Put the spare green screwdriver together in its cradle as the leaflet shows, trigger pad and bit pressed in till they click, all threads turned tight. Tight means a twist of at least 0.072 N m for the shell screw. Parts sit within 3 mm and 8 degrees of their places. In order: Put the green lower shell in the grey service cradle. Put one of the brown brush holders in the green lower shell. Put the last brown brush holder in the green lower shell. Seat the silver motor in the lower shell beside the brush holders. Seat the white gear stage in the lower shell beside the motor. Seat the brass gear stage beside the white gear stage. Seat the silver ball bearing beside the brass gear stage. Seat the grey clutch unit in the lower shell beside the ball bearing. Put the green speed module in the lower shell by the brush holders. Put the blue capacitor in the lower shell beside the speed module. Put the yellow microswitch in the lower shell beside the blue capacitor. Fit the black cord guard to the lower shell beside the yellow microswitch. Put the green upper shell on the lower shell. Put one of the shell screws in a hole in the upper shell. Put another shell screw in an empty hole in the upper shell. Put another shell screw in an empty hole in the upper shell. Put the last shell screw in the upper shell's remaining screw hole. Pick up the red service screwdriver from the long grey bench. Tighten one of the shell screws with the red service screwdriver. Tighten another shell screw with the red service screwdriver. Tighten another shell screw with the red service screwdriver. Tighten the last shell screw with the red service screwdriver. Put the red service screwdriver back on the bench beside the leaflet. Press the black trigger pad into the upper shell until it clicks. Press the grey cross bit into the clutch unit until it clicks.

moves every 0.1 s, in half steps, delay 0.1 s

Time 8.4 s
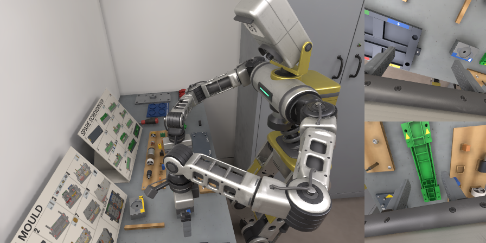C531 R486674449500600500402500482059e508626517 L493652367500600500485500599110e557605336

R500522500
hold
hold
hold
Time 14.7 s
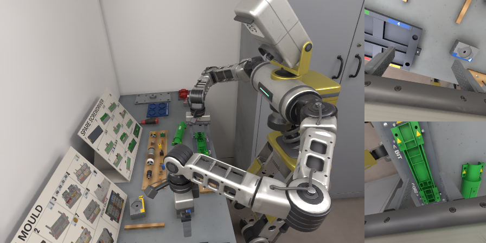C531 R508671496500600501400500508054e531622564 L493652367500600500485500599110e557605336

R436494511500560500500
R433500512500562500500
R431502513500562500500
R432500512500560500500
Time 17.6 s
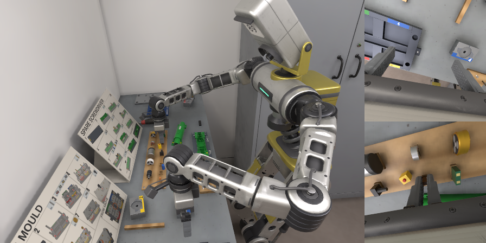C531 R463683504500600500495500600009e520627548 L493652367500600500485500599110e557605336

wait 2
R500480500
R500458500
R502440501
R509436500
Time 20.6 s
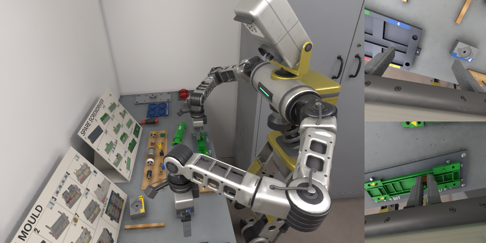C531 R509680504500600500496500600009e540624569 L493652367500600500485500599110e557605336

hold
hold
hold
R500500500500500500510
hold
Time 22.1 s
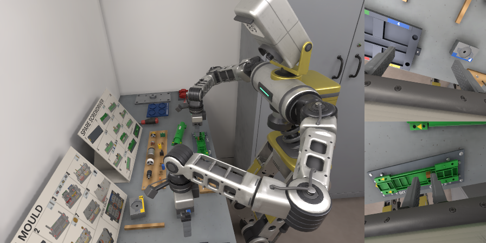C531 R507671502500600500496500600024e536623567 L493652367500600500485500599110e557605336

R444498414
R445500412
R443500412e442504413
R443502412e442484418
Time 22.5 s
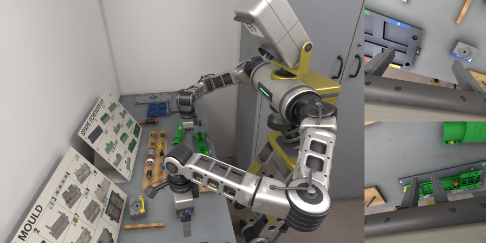C531 R496670485500600500496500600024e523629550 L493652367500600500485500599110e557605336

R442500413e449480417
R442500413499498502500e460486412
R443500412
R445500412
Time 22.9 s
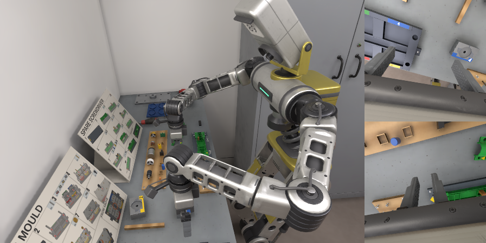C531 R483670466500600500496500600024e511626531 L493652367500600500485500599110e557605336

R443500412
R444502414
R449506423
R456512435
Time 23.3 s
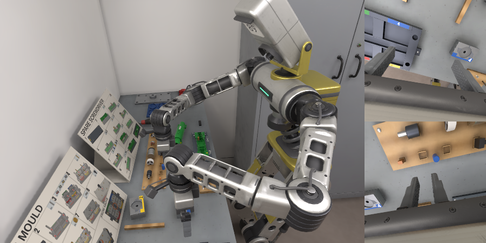C531 R471670447500600500496500600024e507623509 L493652367500600500485500599110e557605336

R473526462
R489536486
R496528500
hold
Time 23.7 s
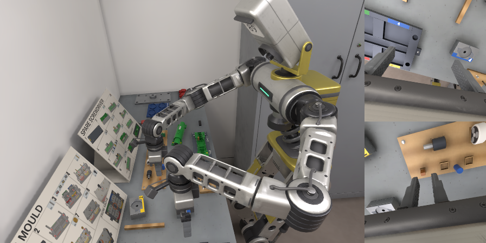C531 R465674438500600500495500600024e508621496 L493652367500600500485500599110e557605336

hold
hold
R502514496
R501526492500502500500
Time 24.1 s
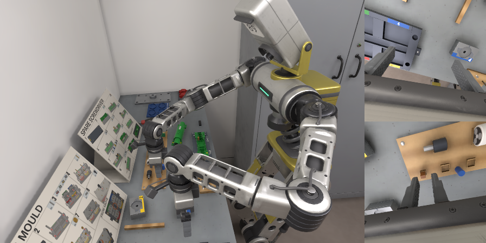C531 R465676438500600500495500600024e508621496 L493652367500600500485500599110e557605336

R503532493
R502528496
R500518500
R500508500
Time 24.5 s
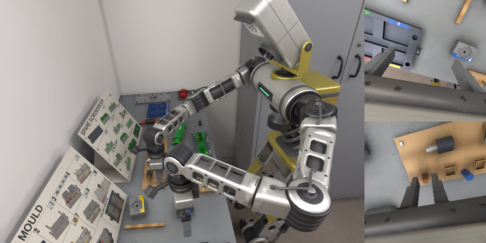C531 R466682437500600500496500600024e509624494 L493652367500600500485500599110e557605336

hold
R500500500500500500484
hold
hold
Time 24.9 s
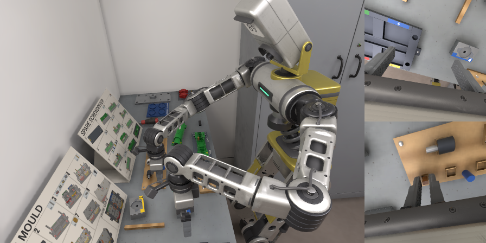C531 R466683437500600500496500600009e509624494 L493652367500600500485500599110e557605336

hold
hold
R500500500500500500497
R500500500500500500506
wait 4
R500480500
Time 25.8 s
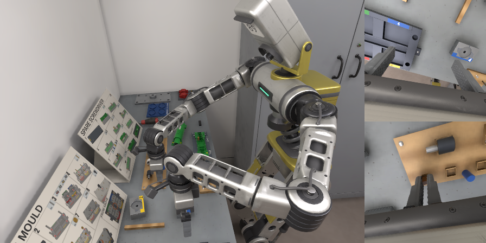C531 R466683437500600500496500600009e509624494 L493652367500600500485500599110e557605336

R500456500
R501438503
R506436511e485474524
R522448534
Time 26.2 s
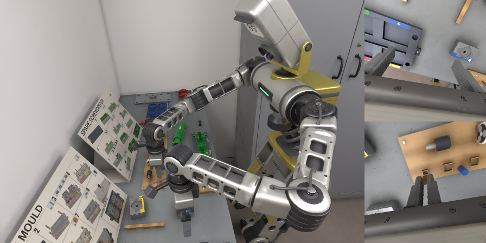C531 R466675437500600500496500600009e508621496 L493652367500600500485500599110e557605336

R540468557
R556486577499500497500
R563496586
R565502592
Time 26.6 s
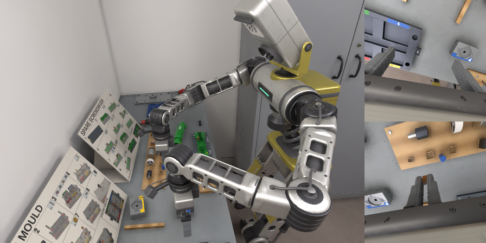C531 R473666448499600500496500600009e507622511 L493652367500600500485500599110e557605336

R565502592e525512603
R565502590e524490604
R565502590e531486603
R565502590e542492599
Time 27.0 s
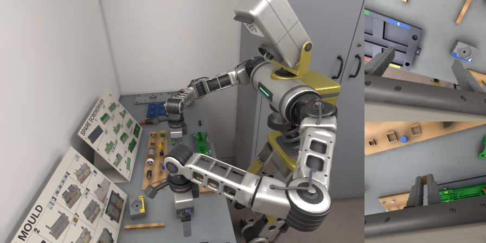C531 R487666467499600500496500600009e512624534 L493652367500600500485500599110e557605336

R567502591
R565502590
R563502591
R562502588
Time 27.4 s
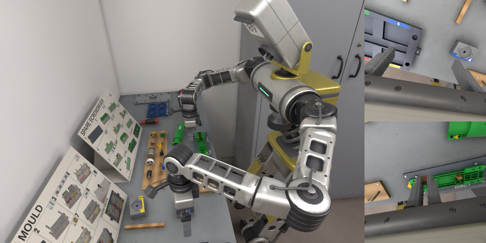C531 R501667486500600500496500600009e522622555 L493652367500600500485500599110e557605336

R559506580
R542524558
R524544535
R511552516
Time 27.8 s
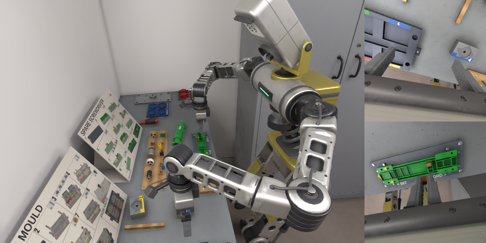C531 R513669503500600500496500600009e537617571 L493652367500600500485500599110e557605336

R505546504
R502528501
hold
hold
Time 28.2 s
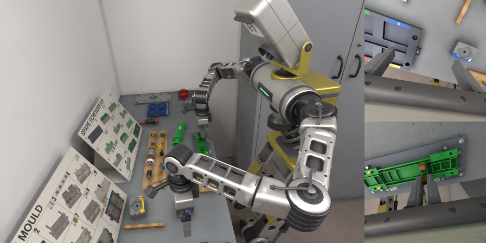C531 R515678505500600500496500600009e540619572 L493652367500600500485500599110e557605336

hold
R498500499
R498502499499500502500
R500508500
R502514501
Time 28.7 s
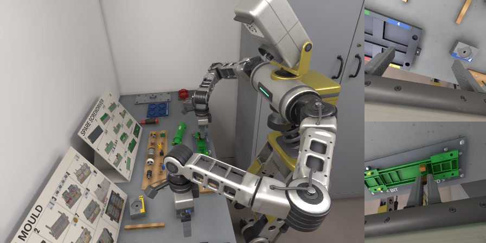C531 R514678504499600499496501600009e540619572 L493652367500600500485500599110e557605336

R500516500
R501514498
R501508498
hold
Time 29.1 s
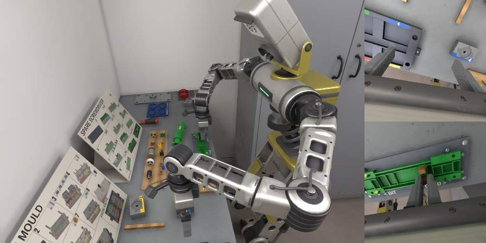C531 R514681504499600499496501600009e541620572 L493652367500600500485500599110e557605336

hold
R500500500500500500510
hold
hold
hold
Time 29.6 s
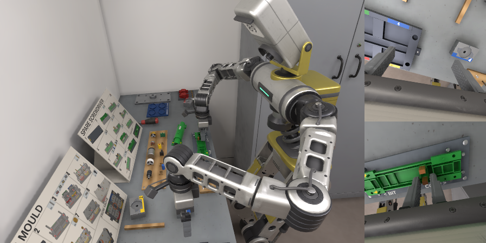C531 R514681504499600499496501600019e541620572 L493652367500600500485500599110e557605336

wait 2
R500480500
R498458499500498500500
R485446495500490500500
R467448490500478500527
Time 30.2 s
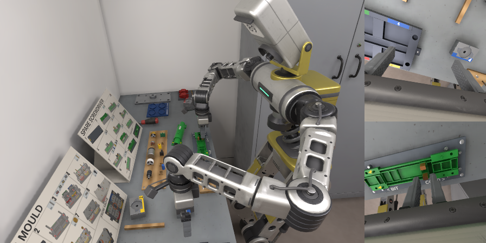C531 R514676504499600499495501600019e540618572 L493652367500600500485500599110e557605336

R442468479500460500500
R420488469502444501500
R410498465502436501500
R410500465500434500500
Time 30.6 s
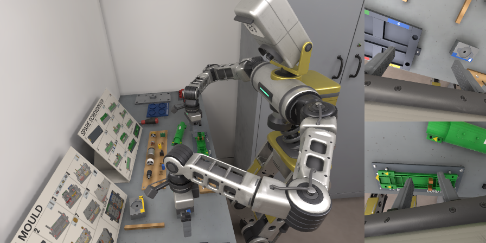C531 R500670499499600500463500593046e532619566 L493652367500600500485500599110e557605336

R410500467500434500500
R410500467500436500500
R410502467500436500500
R410502467499434502500
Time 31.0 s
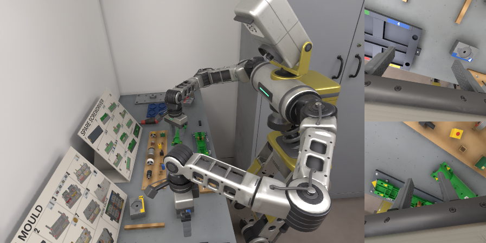C531 R481670492501600500424501565046e521620554 L493652367500600500485500599110e557605336

R408500466499434502500
R408500466501436503500
R410500467501436503500
R417504470499440502500
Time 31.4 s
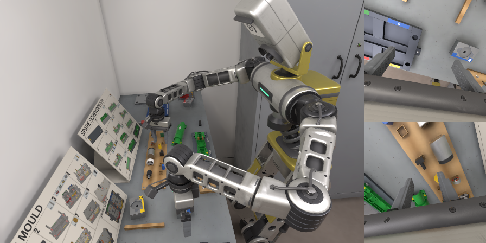C531 R462670485501600500403501523046e511618540 L493652367500600500485500599110e557605336

R442514479499458502500
R470524489501478503500
R486520496501492503500
hold
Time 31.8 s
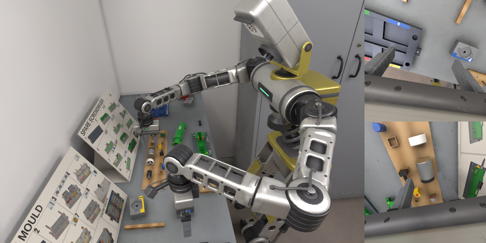C531 R451673481500600500400500496046e507617527 L493652367500600500485500599110e557605336

R499502502500500500500
hold
hold
R502512496
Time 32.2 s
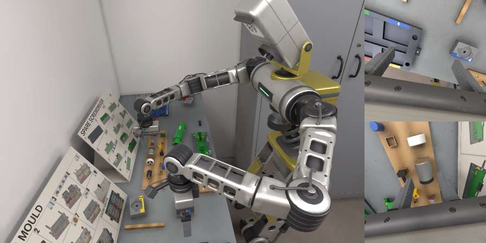C531 R451673481500600500400500496046e507617527 L493652367500600500485500599110e557605336

R502524495
R502532496
R501532498
R501530498
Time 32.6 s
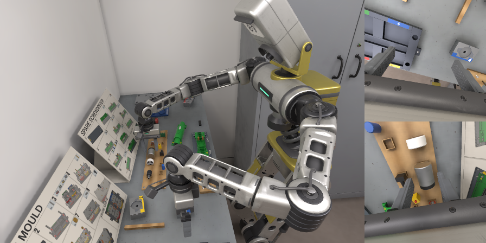C531 R451679480501600500400501496046e507619526 L493652367500600500485500599110e557605336

R500526500
R501516503
hold
hold
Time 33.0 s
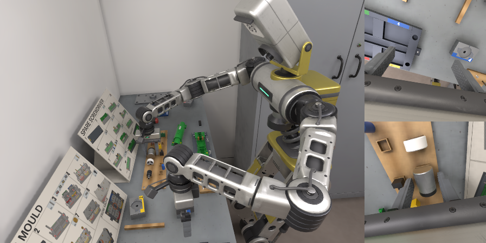C531 R451683480500600500400500496046e508621525 L493652367500600500485500599110e557605336

R500500500500500500483
hold
hold
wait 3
R498482499e498484505
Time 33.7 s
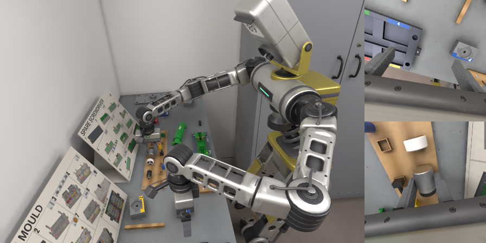C531 R451683480500600500400500496033e508621525 L493652367500600500485500599110e557605336

R498462499
R500442500
R506436501
R527442508
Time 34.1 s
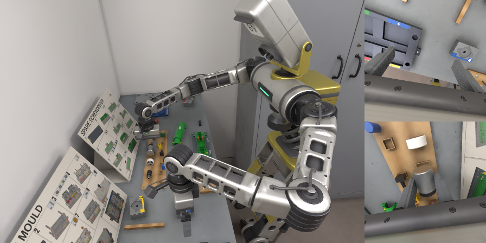C531 R451678480500600500400500496033e507617526 L493652367500600500485500599110e557605336

R553458514
R576478520
R592494525
R600500526
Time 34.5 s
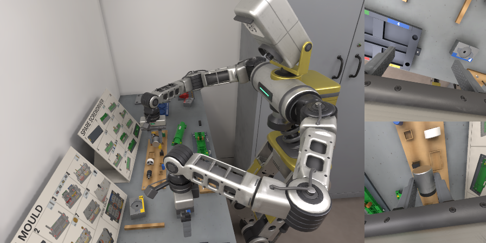C531 R461667483500600500400500496033e509616537 L493652367500600500485500599110e557605336

R602500527
R602500527e539498565
R602502527
R602500527
